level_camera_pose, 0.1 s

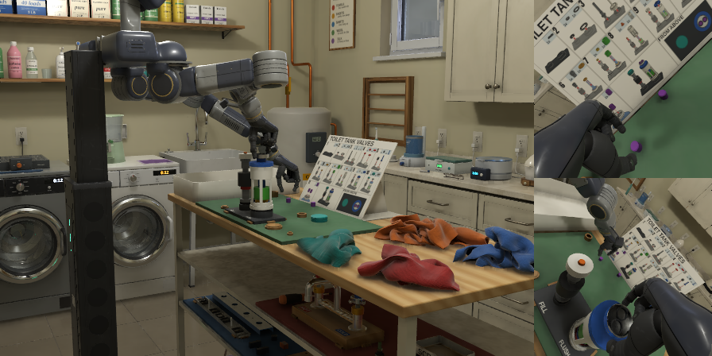R -20 214 1981, 0 100 -1, 60 1 80, 38, tips 14 10 125, 15 83 126, 7 44 67, -10 41 59, -22 40 52. L 81 383 2279, 0 100 0, -96 0 -30, 21, tips 15 -21 124, 15 -72 125, 6 -43 74, -10 -40 66, -22 -39 60. Base. Camera 451, 0 15 99, 100 0 0
R495554745500600499560501580038t500500500i500500500m500500500r500500500l500500500 L520596820500600500404500470021t500500500i500500500m500500500r500500500l500500500 B500500500

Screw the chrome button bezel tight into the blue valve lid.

R495553745500600500531500595037t501500500m500500506r500500503l500499503
